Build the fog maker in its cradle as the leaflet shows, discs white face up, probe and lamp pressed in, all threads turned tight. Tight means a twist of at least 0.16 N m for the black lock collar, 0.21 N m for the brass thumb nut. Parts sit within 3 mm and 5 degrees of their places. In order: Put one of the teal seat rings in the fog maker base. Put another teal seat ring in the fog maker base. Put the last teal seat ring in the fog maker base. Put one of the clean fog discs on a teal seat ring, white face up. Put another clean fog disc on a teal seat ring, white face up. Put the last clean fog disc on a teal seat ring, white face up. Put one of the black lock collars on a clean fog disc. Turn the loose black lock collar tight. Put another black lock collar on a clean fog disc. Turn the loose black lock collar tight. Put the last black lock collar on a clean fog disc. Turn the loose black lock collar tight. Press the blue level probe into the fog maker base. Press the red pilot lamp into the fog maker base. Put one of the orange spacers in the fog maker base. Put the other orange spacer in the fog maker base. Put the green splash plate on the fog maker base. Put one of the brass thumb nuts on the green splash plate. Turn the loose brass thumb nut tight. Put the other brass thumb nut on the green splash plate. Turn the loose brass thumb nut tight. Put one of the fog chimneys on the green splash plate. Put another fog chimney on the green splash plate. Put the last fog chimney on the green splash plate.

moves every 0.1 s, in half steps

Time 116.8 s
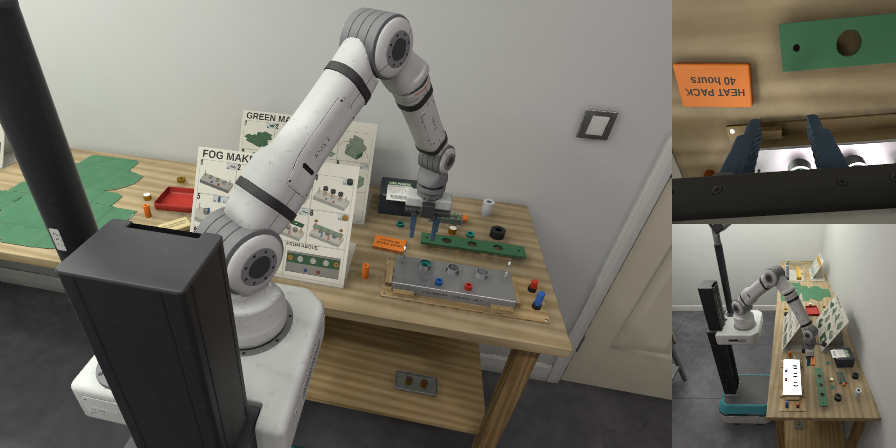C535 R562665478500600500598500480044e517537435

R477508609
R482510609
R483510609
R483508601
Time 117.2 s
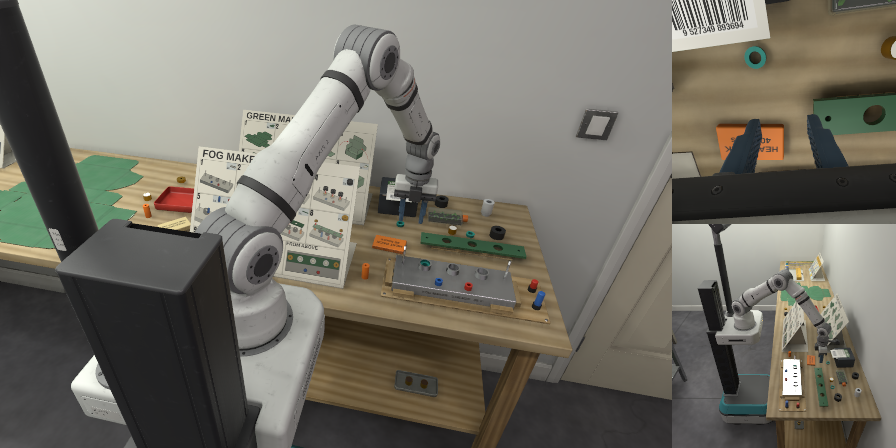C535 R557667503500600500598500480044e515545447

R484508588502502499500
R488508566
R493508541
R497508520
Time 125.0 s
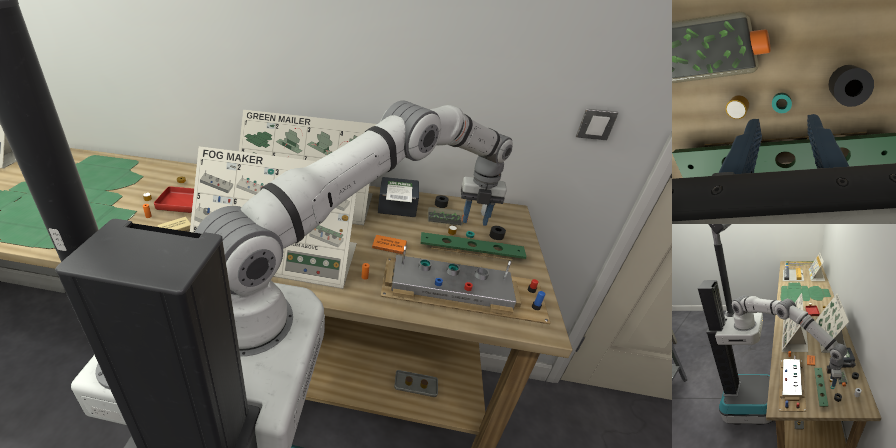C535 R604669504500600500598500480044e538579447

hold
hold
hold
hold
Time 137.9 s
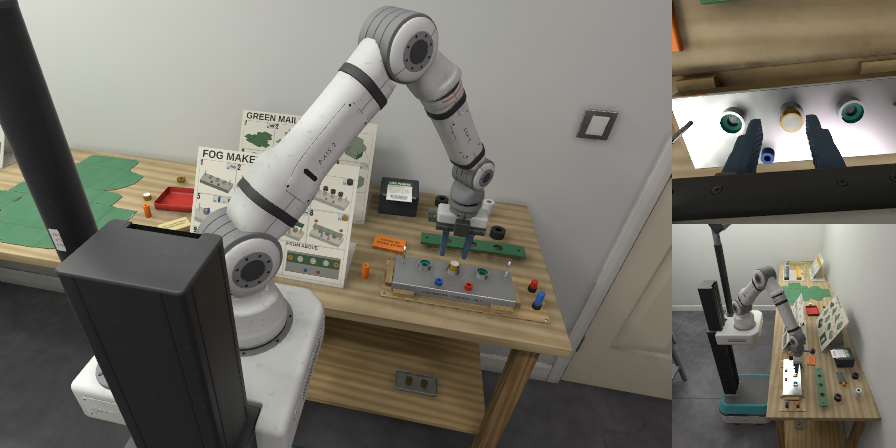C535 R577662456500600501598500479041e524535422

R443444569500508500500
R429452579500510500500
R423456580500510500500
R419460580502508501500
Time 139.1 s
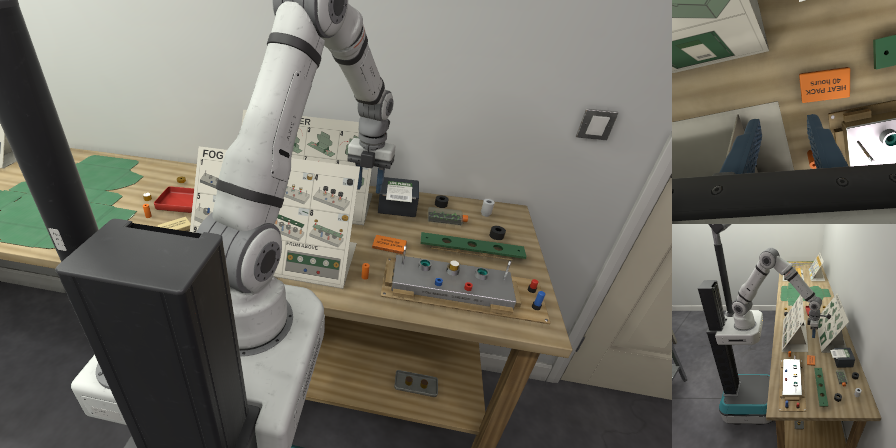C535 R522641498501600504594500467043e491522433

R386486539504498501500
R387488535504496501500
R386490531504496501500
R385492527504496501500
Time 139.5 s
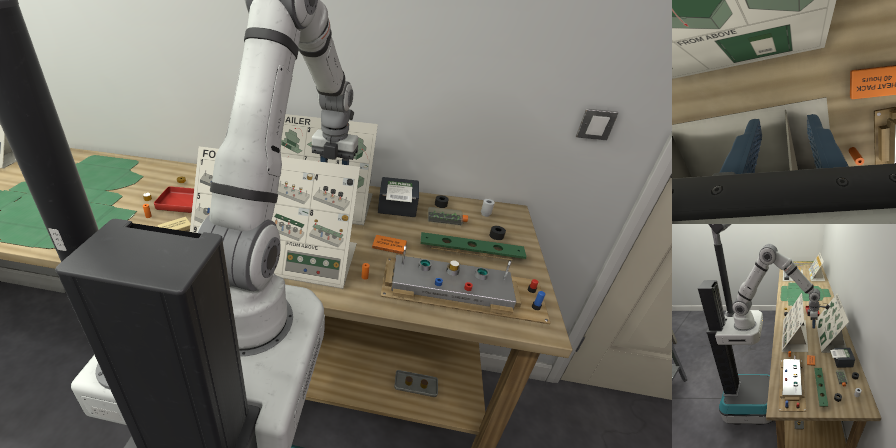C535 R499638505501600507595501469043e480519433

R383492527504496501500
R385494527502494499500
R382496525502494499500
R382498525504496501500
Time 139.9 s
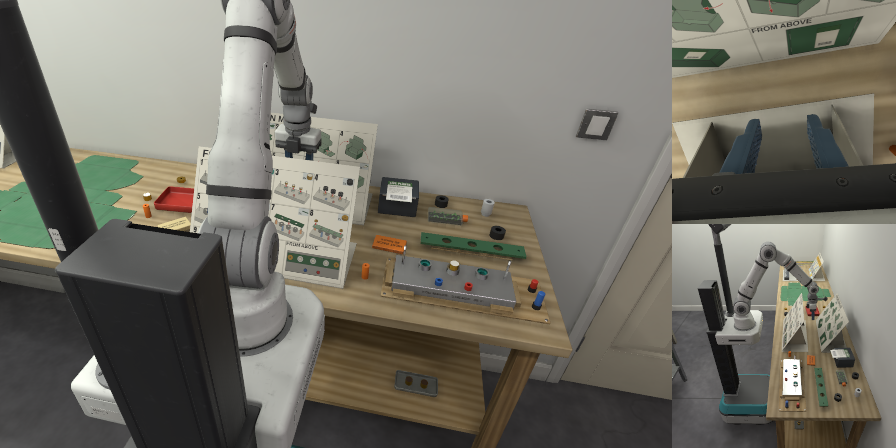C535 R476637510502600508596500472043e470518434

R384498525504496501500
R384498525504496501500
R385500527504496499500
R384504529504496499500
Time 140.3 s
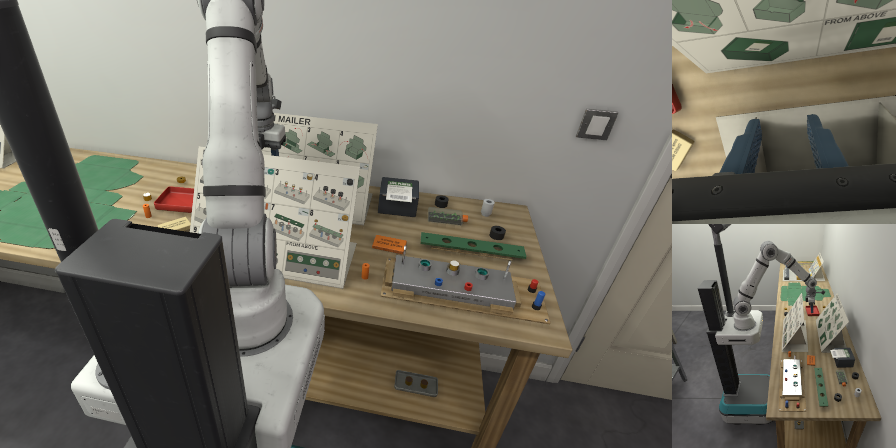C535 R452637515503599511597500475043e460520436

R384506529504496499500
R384508529
R386508531504496501500
R386512531
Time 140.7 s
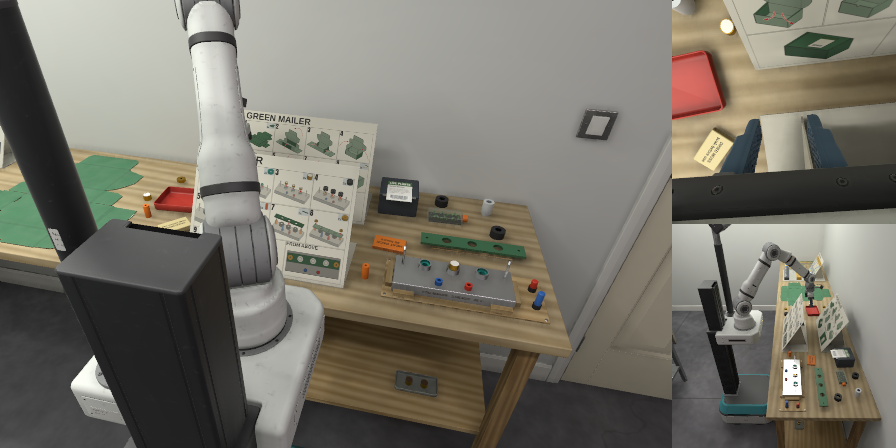C535 R429639521503599514597500477043e449524441

R387516533504498501500
R387518535504498499500
R387522535504498499500
R389524534504498501500
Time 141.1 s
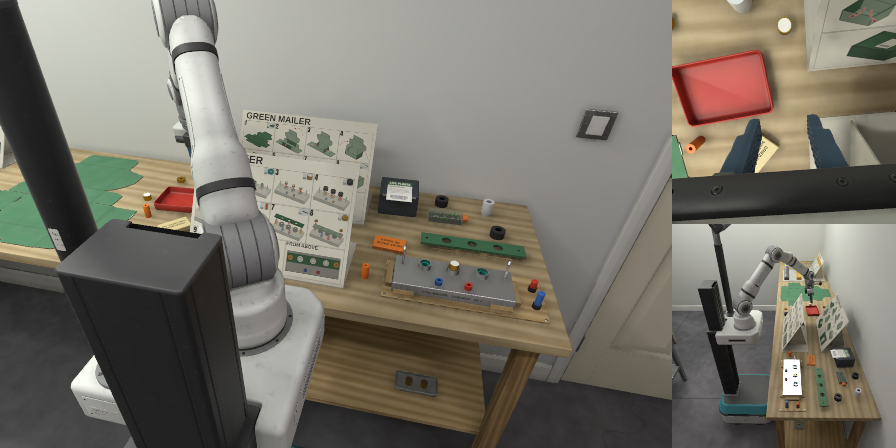C535 R409642527503599515598500478043e437532447

R391528533504498501500
R392532535
R392536537504498499500
R392538537
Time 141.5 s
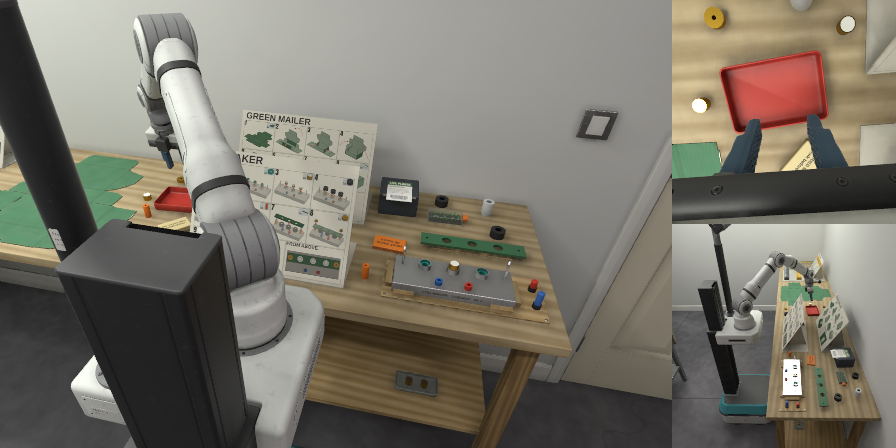C535 R384649535504598518598500479043e425544454

R394542537
R398546536504500501500
R400554537
R410556534504498501500
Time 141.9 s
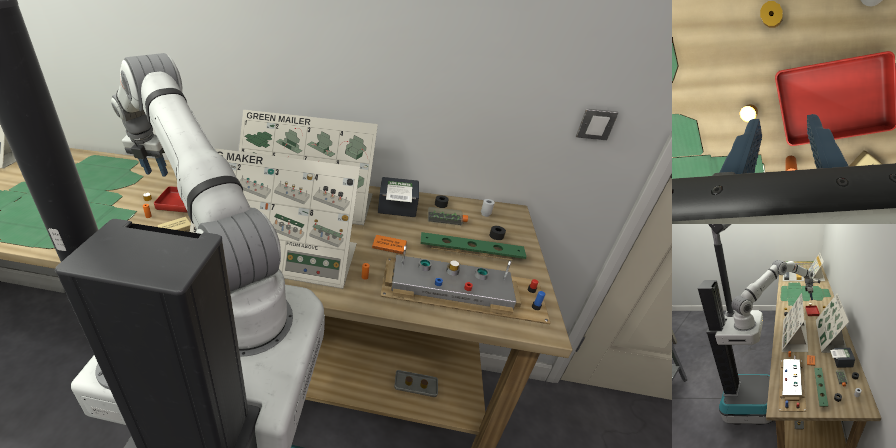C535 R364659542504598519598500479043e412563460

R427560527
R449552519
R474540512502500499500
R489524505
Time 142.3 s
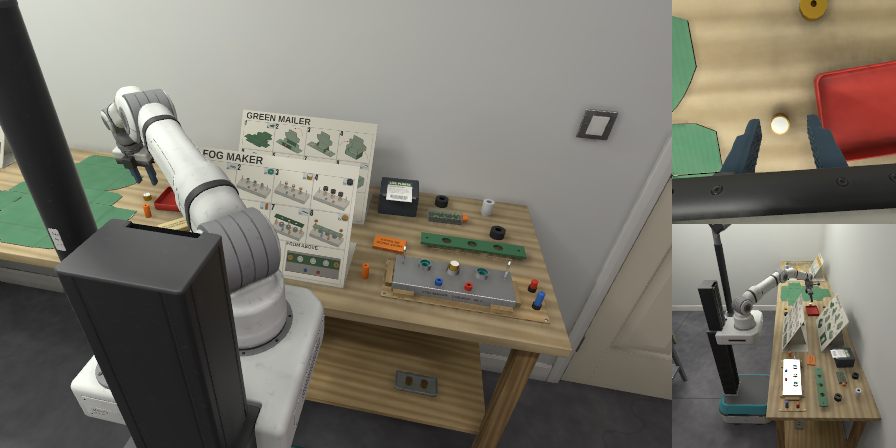C535 R354669545504598520598500480043e406581463

hold
hold
hold
hold
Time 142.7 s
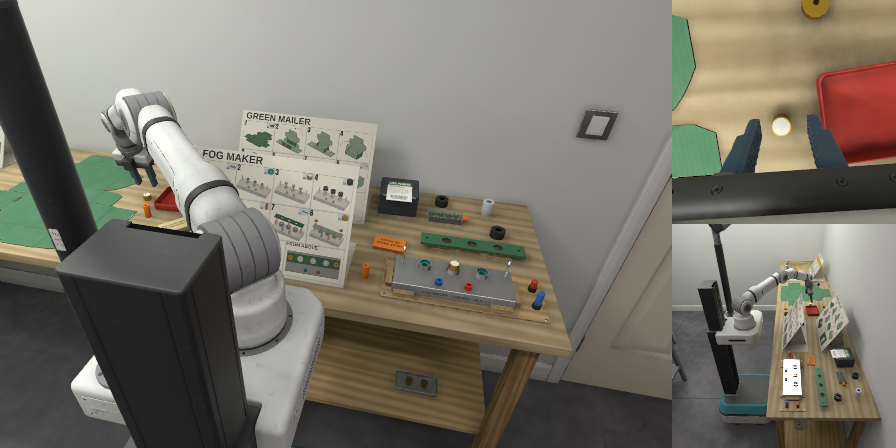C535 R354669545504598520598500480043e405583463

R498510499
R495524497
R494540493
R492544494
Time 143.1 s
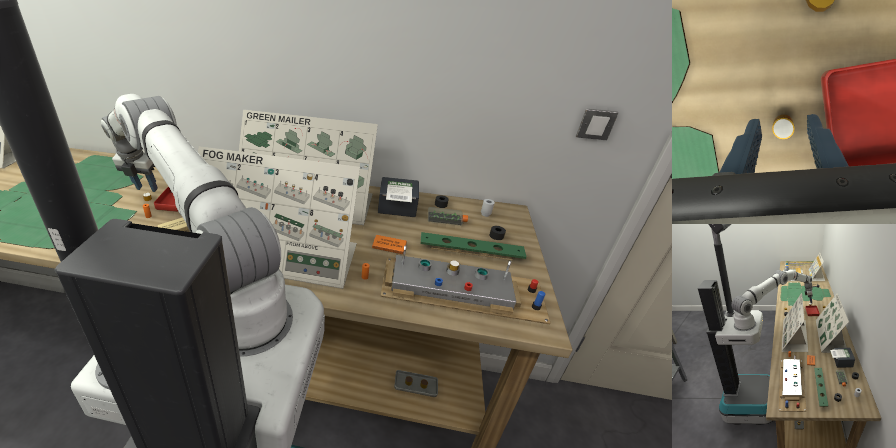C535 R353675544504598520598500480043e405585463

R496538495
R498526499
R500514500
hold
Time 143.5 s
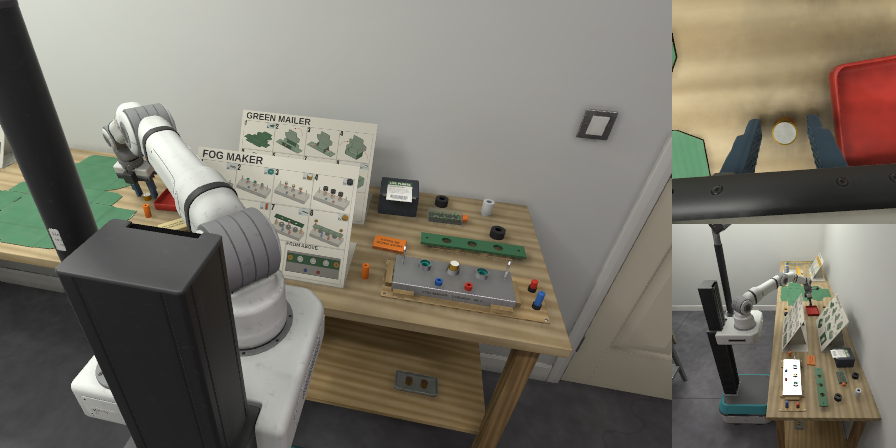C535 R353680544504598520598500480043e404589463

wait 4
R500498500500500500460
R500498500500500500460
R500500500500500500460
hold
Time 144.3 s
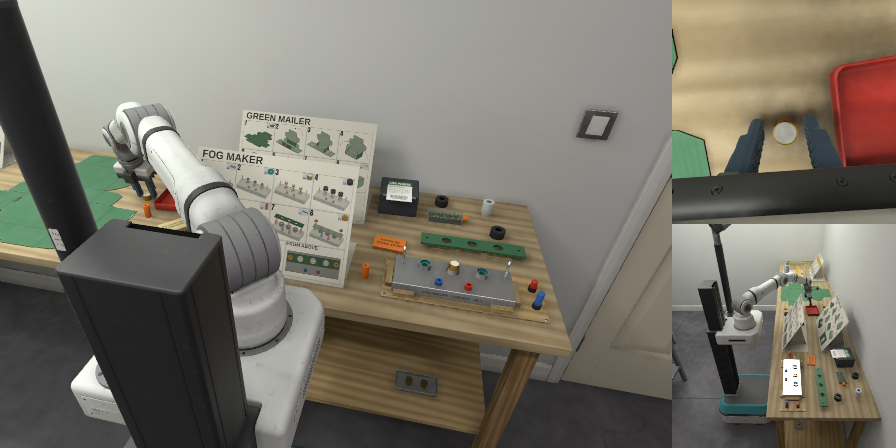C535 R353680544504598520598500480034e404589463

R502500499500500500466
hold
hold
hold
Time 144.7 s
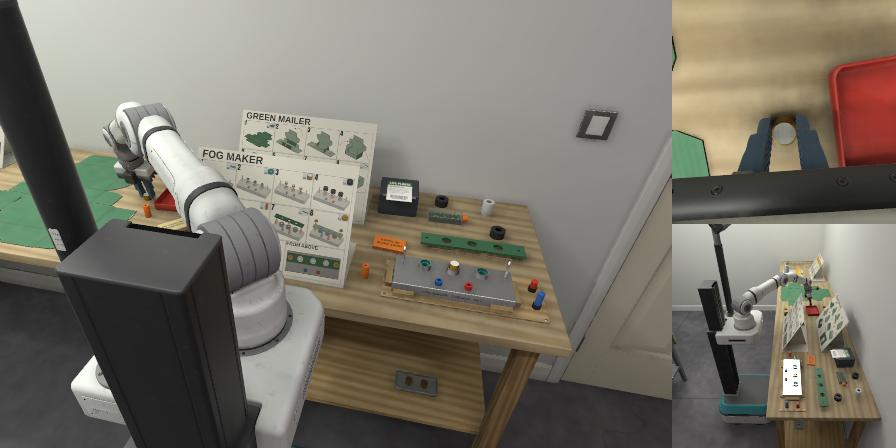C535 R353680544504598520598500480023e404589464

R500492500
R502478499
R519460501
R547444503
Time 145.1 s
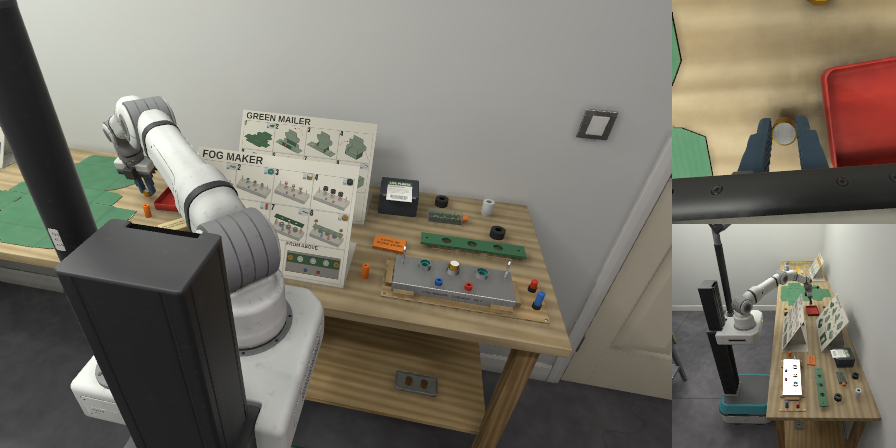C535 R355675544504598521598500480023e405585463

R575434508499500502500
R592438509
R602446508
R606452507498500499500
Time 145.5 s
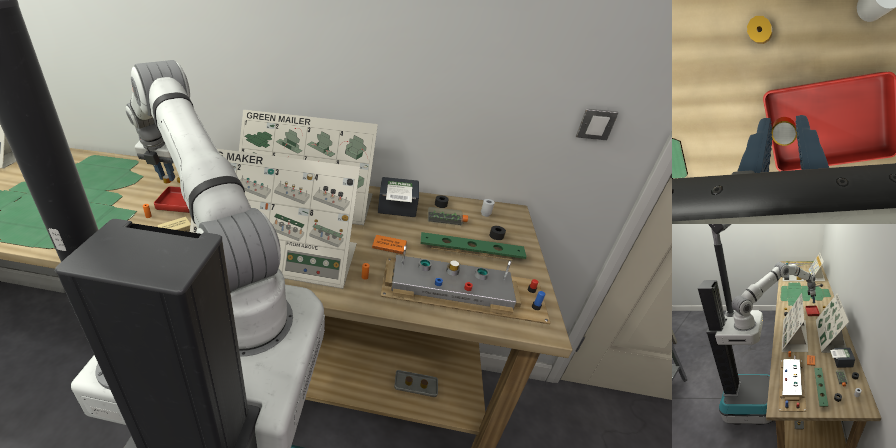C535 R374663546503598520598501480023e415567463

R609456504
R611460501496500501500
R610462500
R610462500
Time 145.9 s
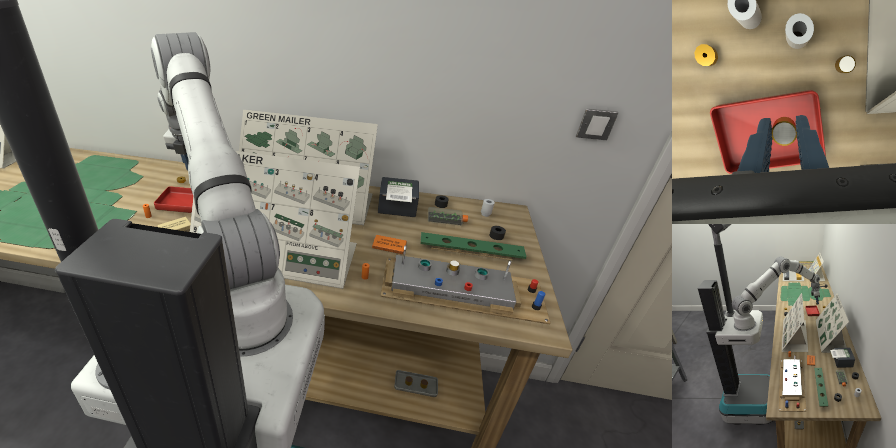C535 R393656547502598519598502480023e427553462

R611464495498498499500
R612466491
R611468487498498501500
R612470482
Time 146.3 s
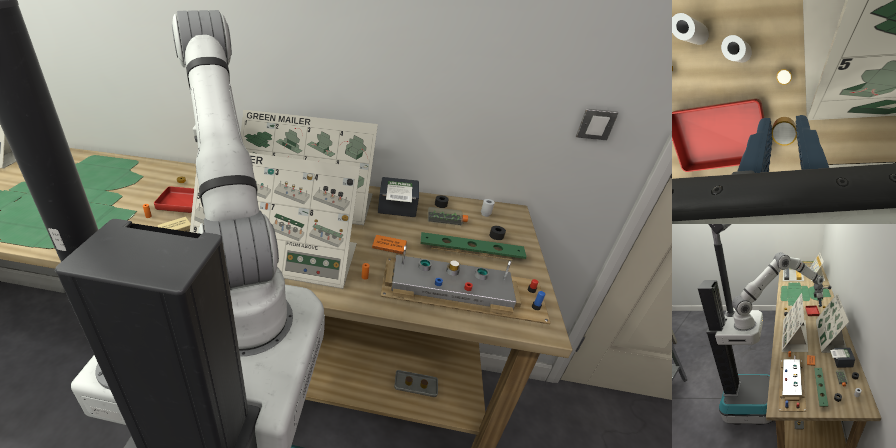C535 R418649545502598518598502482023e440543459

R610470479498498501500
R611472474
R611474472
R610476470500498500500
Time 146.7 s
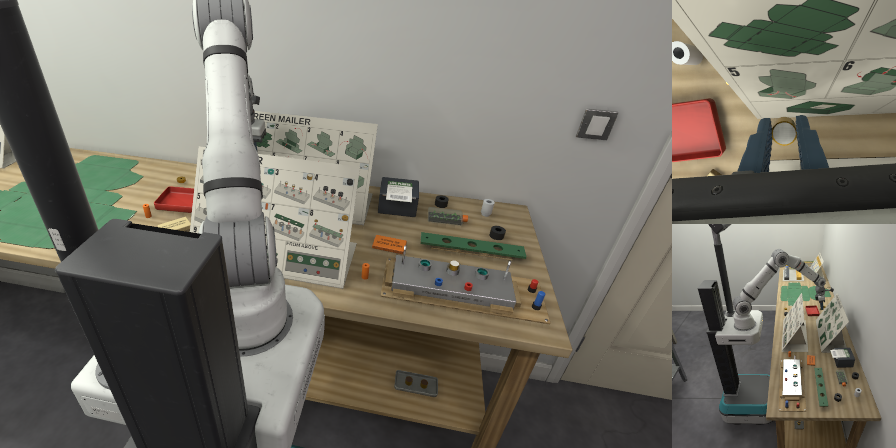C535 R438644541501598517598502482023e451534454

R609478467
R608478465500498500500
R610480462498498499500
R609482460498498499500
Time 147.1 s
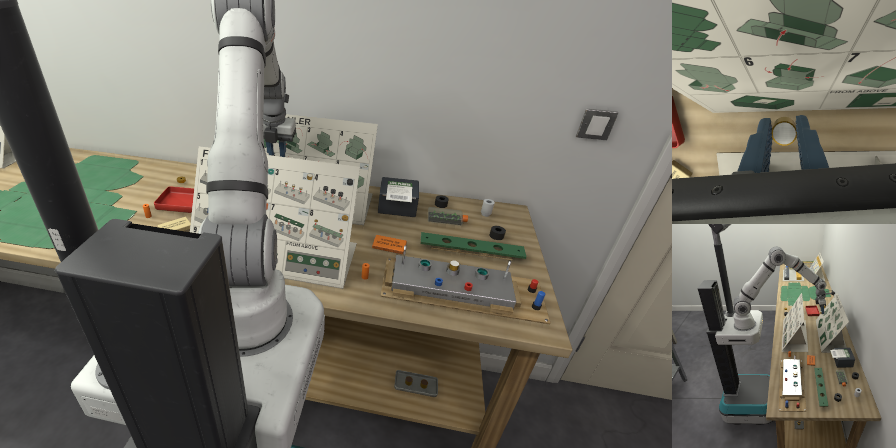C535 R463639533501599517599502484023e462528448

R609486460500498500500
R609488460500498500500
R609488460
R609490460
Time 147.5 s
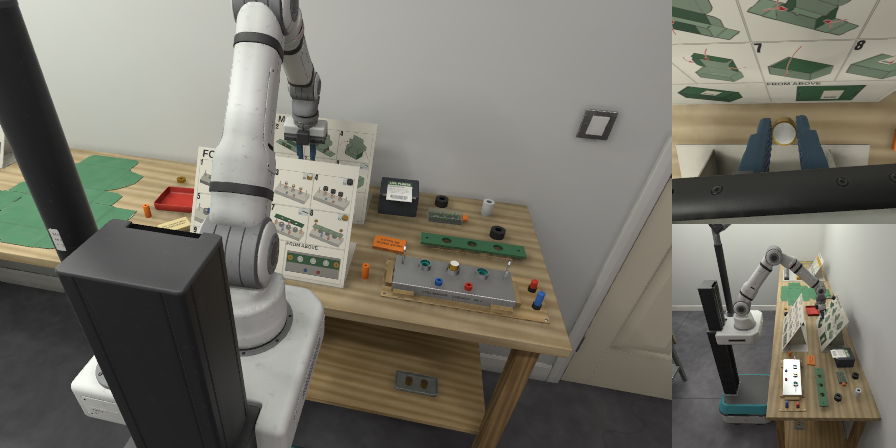C535 R482637526500599517599502485023e472524442

R609492458500498500500
R608494456
R608496454
R605500453
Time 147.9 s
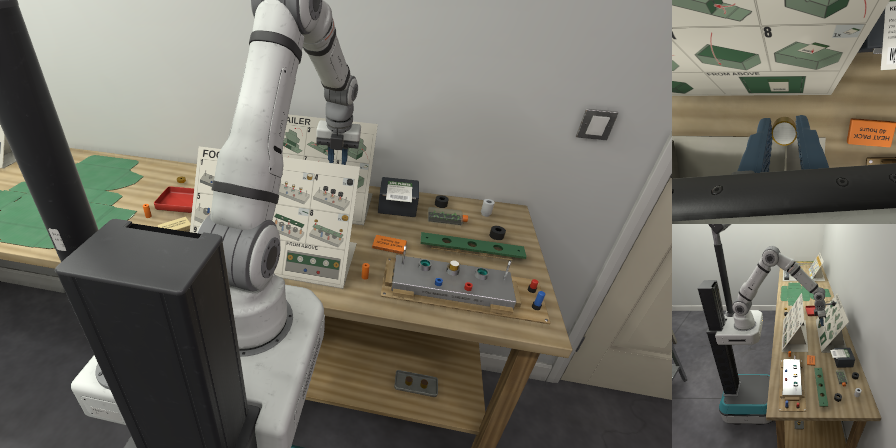C535 R507636516500598517599503486023e481522437

R604504449
R603506445500498500500
R599510438
R593516434499498498500
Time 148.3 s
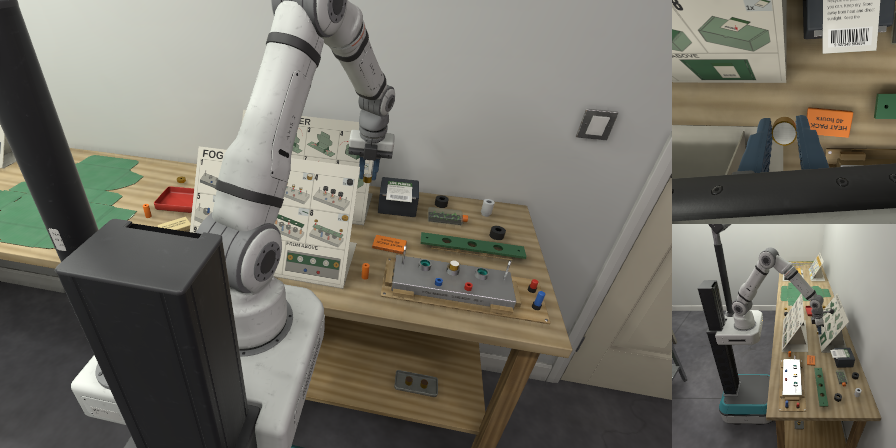C535 R527637505499598518599503487023e490521432

R588520429501496498500
R584524424
R578530417502496499500
R571534413501496498500
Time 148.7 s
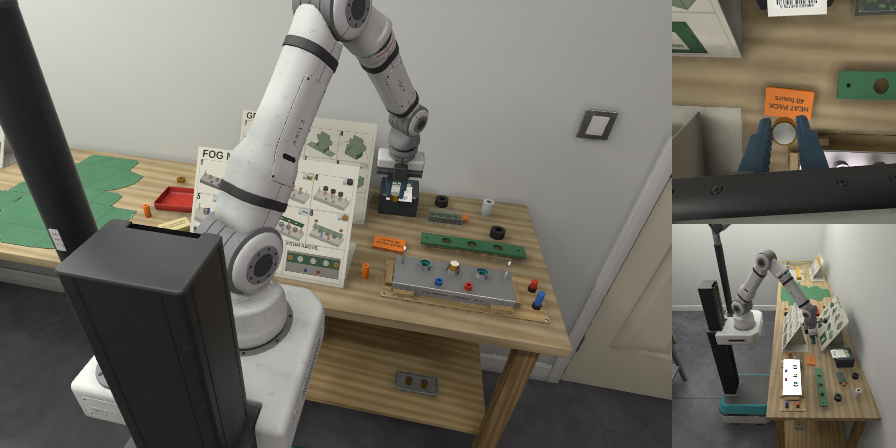C535 R544643489500598519600502490023e499522427

R562540411501494498500
R558542411501494498500
R551548410501494498500
R547554410501496498500
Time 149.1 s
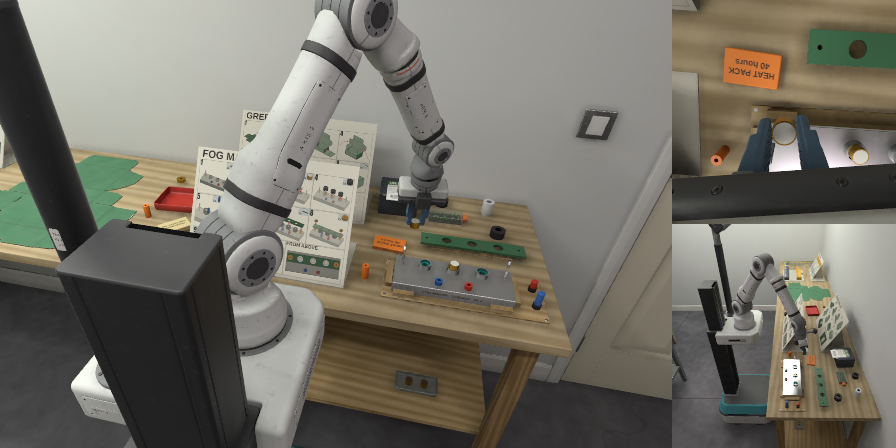C535 R555652471501598520600501495023e508523422

R539558418501496498500
R531560433499496498500
R518552453499496498500
R507540475
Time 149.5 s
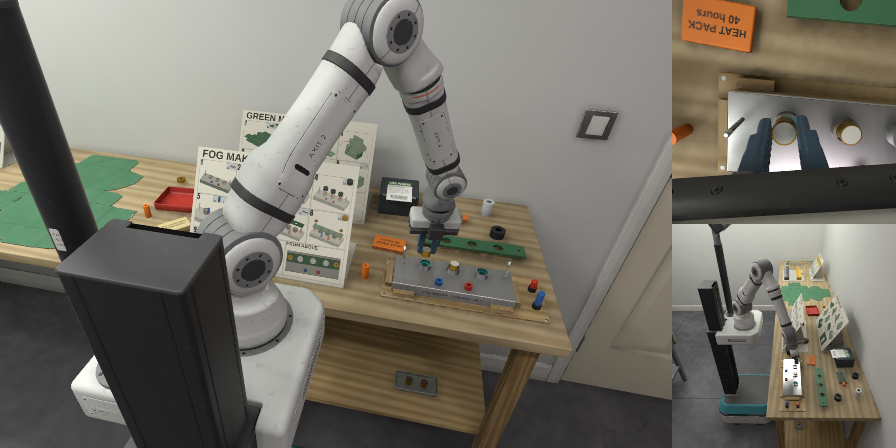C535 R561663459501598521600500497023e517528419

R504524491
R501510498
hold
hold
R499504498
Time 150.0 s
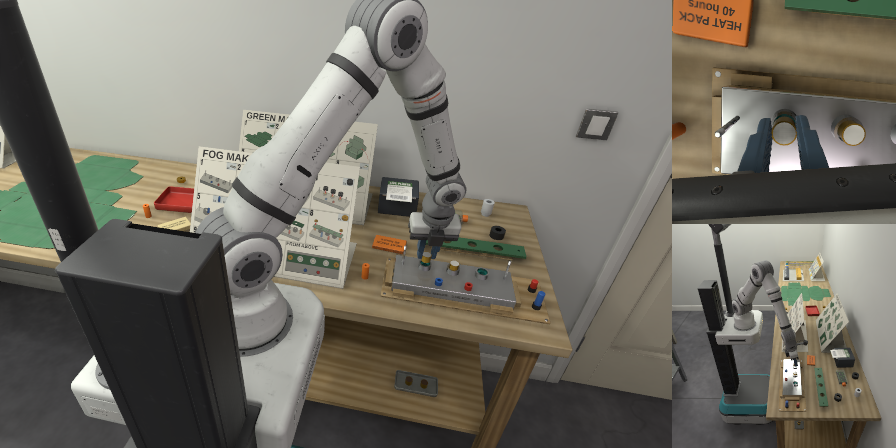C535 R561665458501598521600499497023e519529419

R499510498
R499514498
R500512500
R500510500
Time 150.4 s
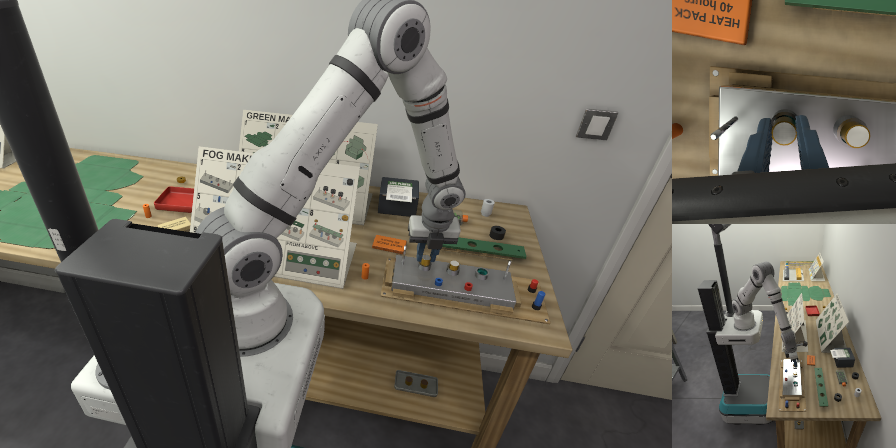C535 R561668458501598520600499497023e520531420

R500508500
hold
hold
hold
R500500500500500500510
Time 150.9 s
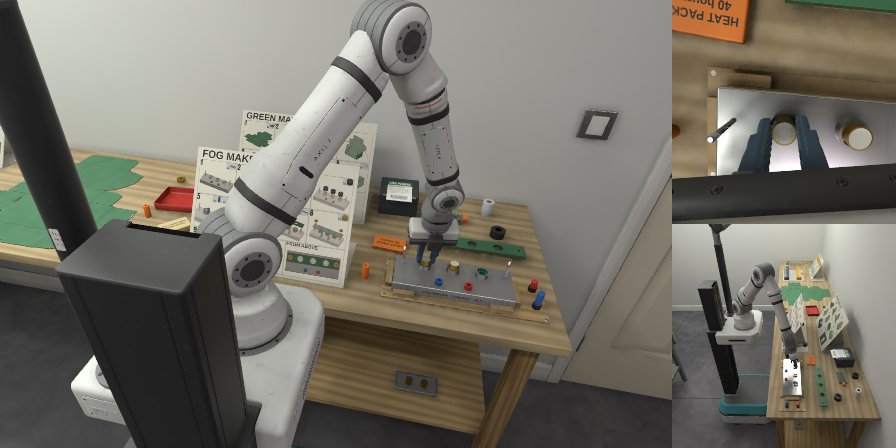C535 R561669458501598520600499497023e521531421

hold
hold
hold
hold
hold
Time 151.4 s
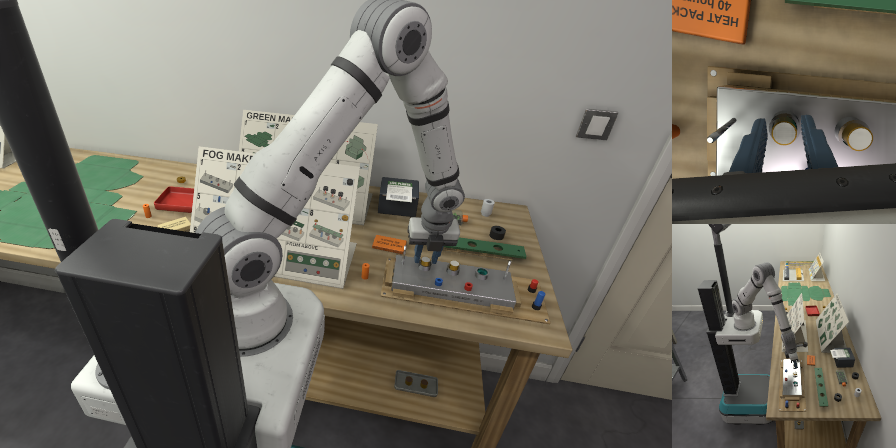C535 R561669458501598520600499497033e521531421

R500492500
R500478500
R496458509500498500500
R491440527498494499500
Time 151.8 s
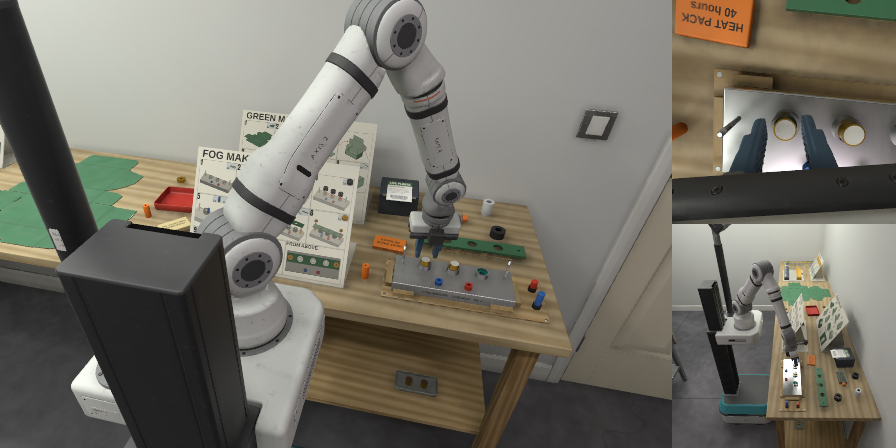C535 R561663459501598521600499498033e519529419

R483434555497488497511
R473440581496484495500
R463452596496480495500
R456462602494478493500
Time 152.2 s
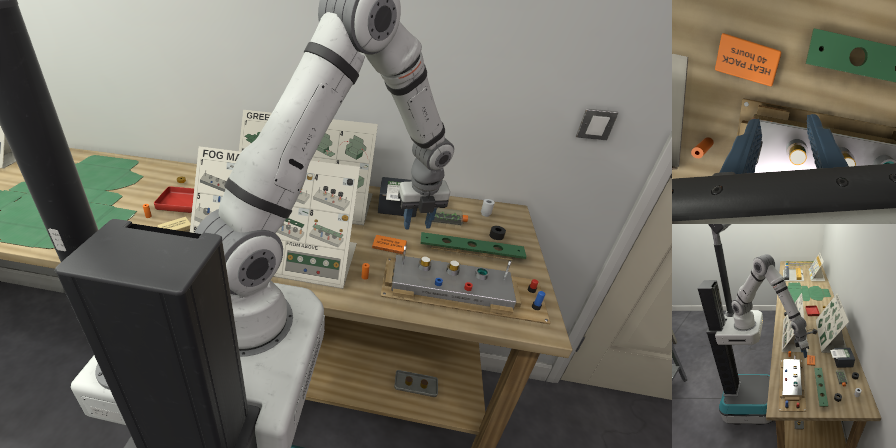C535 R555652476502598518599496510044e509525423

R450468602494476493500
R443474600494474493500
R437478593494474495500
R430482589494474493500
